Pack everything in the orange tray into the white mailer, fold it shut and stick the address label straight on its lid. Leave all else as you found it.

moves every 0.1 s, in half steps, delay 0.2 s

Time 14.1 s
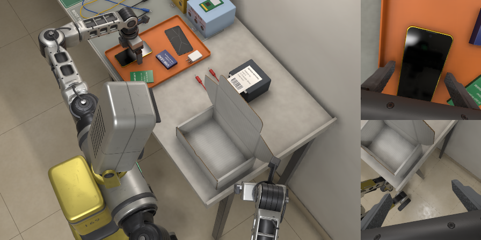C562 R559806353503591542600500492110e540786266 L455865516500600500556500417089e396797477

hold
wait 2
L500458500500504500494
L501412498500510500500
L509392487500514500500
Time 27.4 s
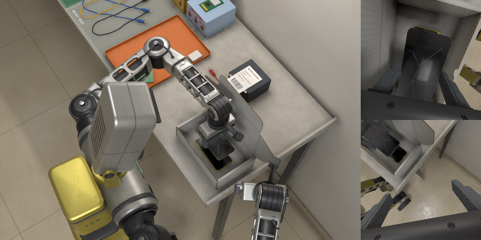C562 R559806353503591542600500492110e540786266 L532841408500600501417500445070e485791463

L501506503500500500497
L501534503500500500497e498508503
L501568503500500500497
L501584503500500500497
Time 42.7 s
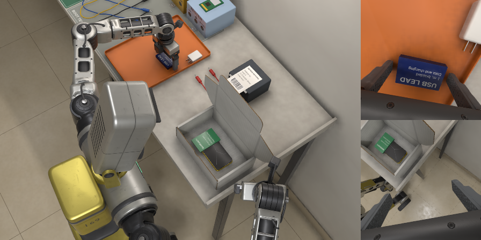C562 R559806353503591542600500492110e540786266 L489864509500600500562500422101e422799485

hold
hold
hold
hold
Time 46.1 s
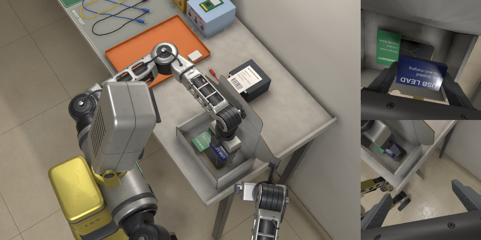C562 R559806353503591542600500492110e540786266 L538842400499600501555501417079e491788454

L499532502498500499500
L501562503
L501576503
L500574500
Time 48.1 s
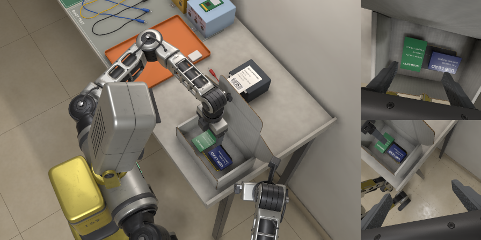C562 R559806353503591542600500492110e540786266 L527841416501600499555499417082e479788467

L439502587501498503495
L440502585
L442502586500500500496
L449500591500500500500
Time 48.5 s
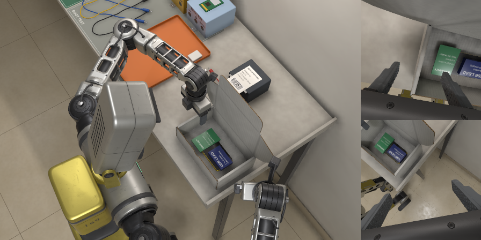C562 R559806353503591542600500492110e540786266 L514841435501600499556499417077e460788479

L456500594502500501497
L472502599
L488502603502498501497
L507502604
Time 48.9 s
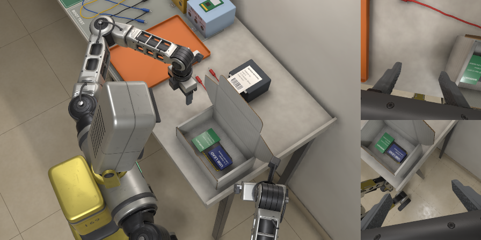C562 R559806353503591542600500492110e540786266 L504841455501600499556499417070e440791485

L521502601500500500497e503496499
L527502600500500500500
L528500601500500500497
L531502601
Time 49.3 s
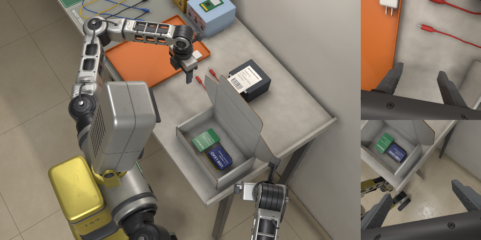C562 R559806353503591542600500492110e540786266 L506841478500600499556499417064e434792485

L531502601503498499497
L531500601
L528500594
L520500557
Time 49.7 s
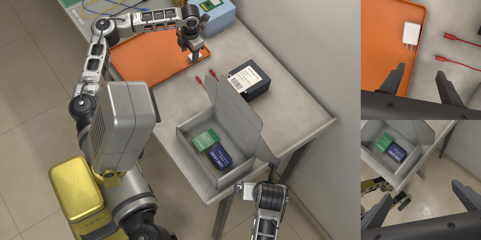C562 R559806353503591542600500492110e540786266 L512842500500600499557499418058e441792485

L509500518
hold
hold
L508534506500498500500
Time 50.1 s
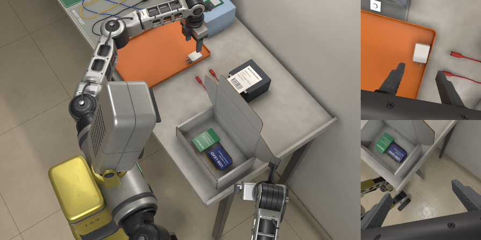C562 R559806353503591542600500492110e540786266 L515842510500600499557499418058e448792484

L515566510502496501500
Re500500500 L512576508e515522496
L505564503
L502550501
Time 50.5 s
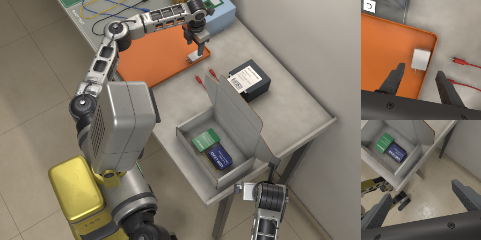C562 R559806353503591542600500492110e540786266 L517851511500600500558500419058e450795483

L500538500
L500520500
L500506500
hold
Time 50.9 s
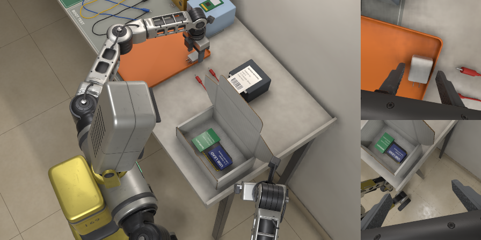C562 R559806353503591542600500492110e540786266 L518861511500600500559500419058e452799483

L500500500500500500478
hold
hold
hold
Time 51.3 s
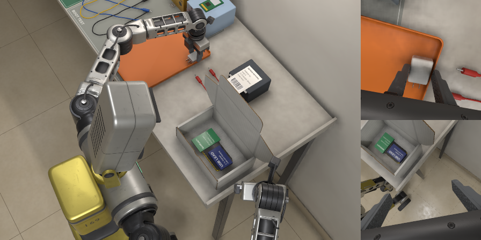C562 R559806353503591542600500492110e540786266 L518861511500600500559500419037e452799483

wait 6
L500456500500500500496
L499412497
L496394481
L492406461e479460503
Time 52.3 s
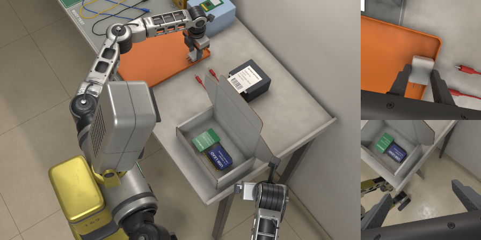C562 R559806353503591542600500492110e540786266 L518855511500600500559500419038e451798483

L489428437e471470504
L487448416e468482505
L485468403498502499500e468490505
L484478398e476492503
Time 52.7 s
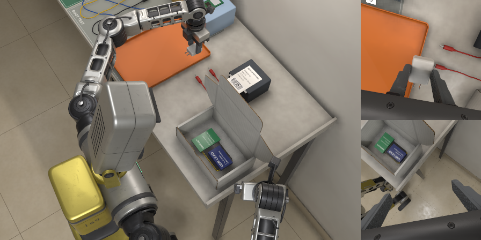C562 R559806353503591542600500492110e540786266 L516837501500600501559501419038e447790484

L484484395e484494502
L486484396499500502500e493492500
L486484396
L486484396499502502500
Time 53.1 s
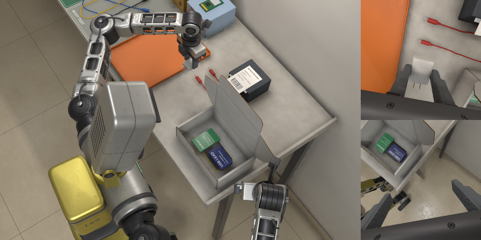C562 R559806353503591542600500492110e540786266 L512831476501600501558500418038e441788484

L489484394
L495488393
L507496394
L520504398498502499500e563484482
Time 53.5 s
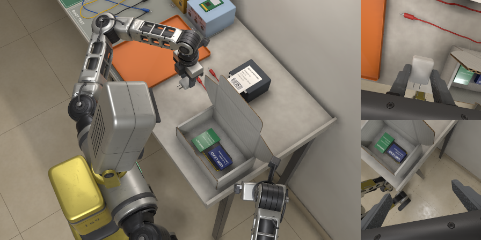C562 R559806353503591542600500492110e540786266 L509828457500600501557501418038e443786484

L538514405e574486475
L549520410e584492468
L556526413e590500459
L558526414e587500453
